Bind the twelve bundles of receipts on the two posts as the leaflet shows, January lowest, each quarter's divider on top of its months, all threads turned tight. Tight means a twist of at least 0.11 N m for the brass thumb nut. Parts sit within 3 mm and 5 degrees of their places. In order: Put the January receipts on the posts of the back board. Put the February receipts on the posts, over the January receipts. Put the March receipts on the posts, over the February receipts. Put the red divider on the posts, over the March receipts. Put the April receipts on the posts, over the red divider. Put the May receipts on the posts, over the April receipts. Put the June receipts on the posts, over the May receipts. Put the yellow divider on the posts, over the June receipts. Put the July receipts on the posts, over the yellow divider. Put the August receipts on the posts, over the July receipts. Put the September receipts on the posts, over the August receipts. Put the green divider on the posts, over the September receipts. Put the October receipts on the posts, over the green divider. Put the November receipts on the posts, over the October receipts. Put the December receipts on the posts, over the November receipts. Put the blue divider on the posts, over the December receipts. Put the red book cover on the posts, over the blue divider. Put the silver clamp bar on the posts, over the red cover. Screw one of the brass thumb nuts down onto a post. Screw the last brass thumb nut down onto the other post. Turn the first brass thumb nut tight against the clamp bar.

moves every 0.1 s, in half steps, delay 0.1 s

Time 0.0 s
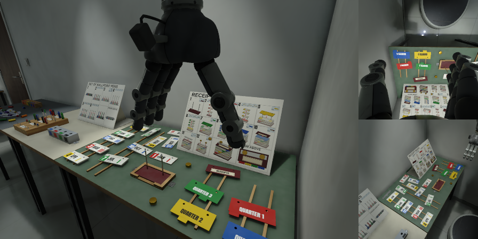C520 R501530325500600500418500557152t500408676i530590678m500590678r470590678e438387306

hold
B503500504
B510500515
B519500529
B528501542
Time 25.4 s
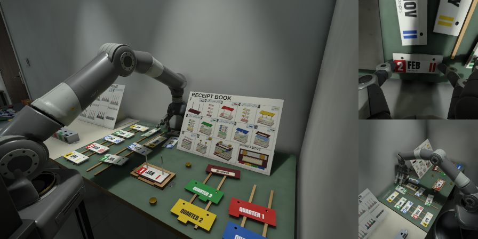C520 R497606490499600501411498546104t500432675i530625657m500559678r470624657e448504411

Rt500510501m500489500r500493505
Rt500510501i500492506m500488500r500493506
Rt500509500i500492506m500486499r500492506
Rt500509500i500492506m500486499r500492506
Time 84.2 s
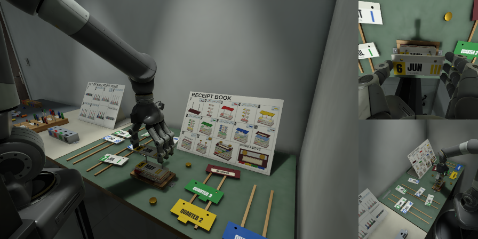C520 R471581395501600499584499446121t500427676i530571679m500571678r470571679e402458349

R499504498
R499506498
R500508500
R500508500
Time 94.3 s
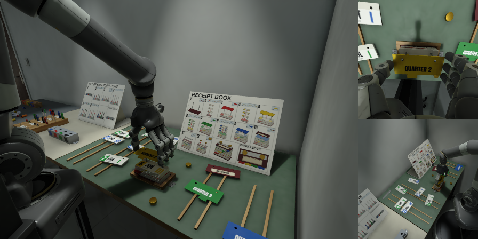C520 R471584395501600501584500446121t500428676i530571679m500572678r470572678e403458349

hold
R500516500
R500534500
R503548501
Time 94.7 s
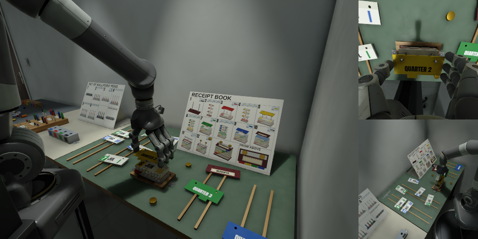C520 R471586395501600501584499446121t500428676i530571679m500572678r470572678e404458350

R500552500
R500538500
R500520500502500499500
hold
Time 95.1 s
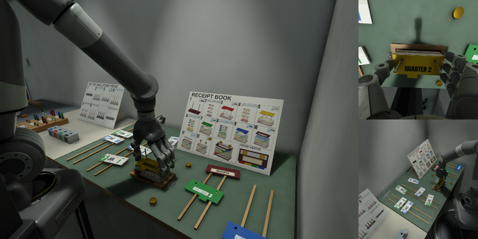C520 R471596395501600500584500446121t500428676i530571679m500572678r470572678e410459355

Ri500499500m500497500r500499500
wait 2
Rt500503500i500499500m500499500
Rt500499500m500500501r500499500
R500498500t500498500i500501500m500501500r500501500
R500494500t500497500i500503500m500503500r500503500
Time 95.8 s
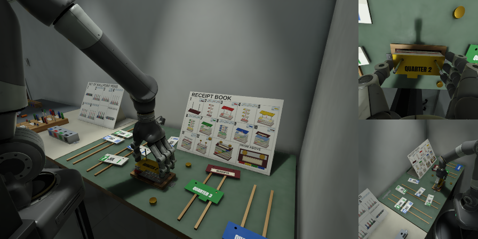C520 R471596395501600501584500446122t500427676i530572678m500572678r470572678e410459355

R500484500t500496500i500505500m500504500r500505500
R498472501t500498500i500502500m500502500r500502500
R496450501t500495500i500503500m500504500r500504500
R493432505500498500500i500503500
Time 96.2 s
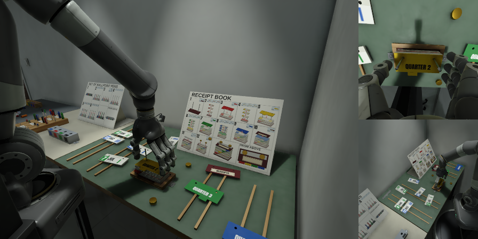C520 R471593395501600501584500446129t500424676i530575679m500576678r470576678e408459353

R479430512498494501500
R460440525498494501500
R440460539498494501500
R420482549498492501500
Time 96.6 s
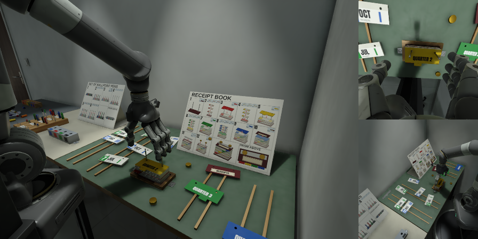C520 R466578398502600501585499448135t500420676i530578679m500578678r470579678e398458345

R411502554499490503500
R409518555501490502500
R414536551501492502500
R418550549501492502500
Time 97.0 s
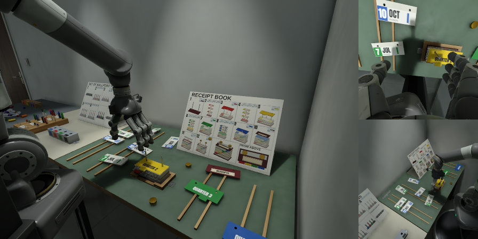C520 R447577409502600500589498454136t500419676i530578679m500578678r470579678e393458343

R424562547501492502500
R430568543500492500500
R442564534500492500500
R458554524503494501500
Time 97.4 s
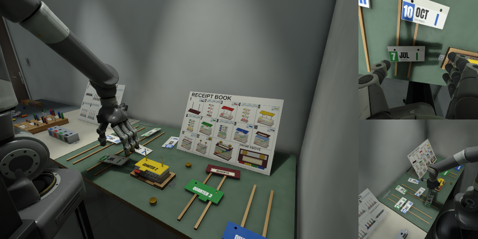C520 R430590419502600499591498460136t500419676i530578679m500578678r470579678e398458351

R475538513503496501500
R489524506
R497512503501498502500
hold
